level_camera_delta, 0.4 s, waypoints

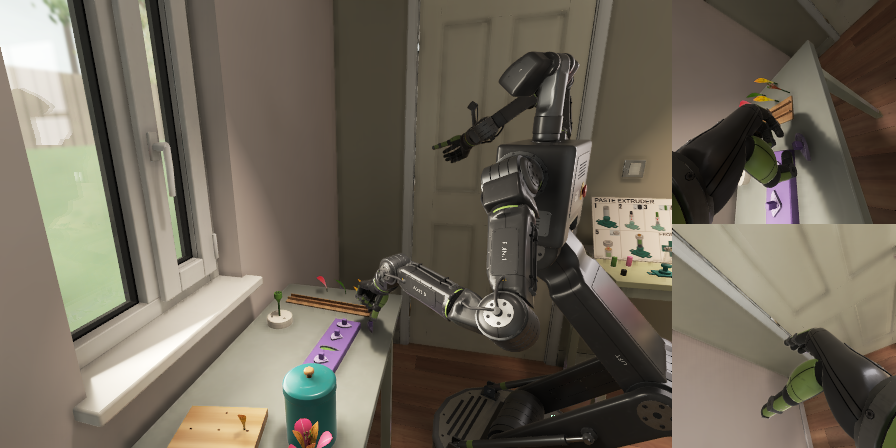R 407 112 1452, -80 35 49, 59 25 77, 96, tips 15 -12 123, 21 106 124, 4 106 125, -13 107 122, -28 104 102. L 83 536 943, -34 94 0, 5 2 -100, 13, tips 18 -27 106, 17 -66 108, 6 -43 74, -10 -40 66, -21 -39 59. Base. Camera 577, -1 27 96, 100 2 0

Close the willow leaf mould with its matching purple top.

R500500500500500500500 L499530501501499500499t500500500i500500499m500500500l499500499 B500500500
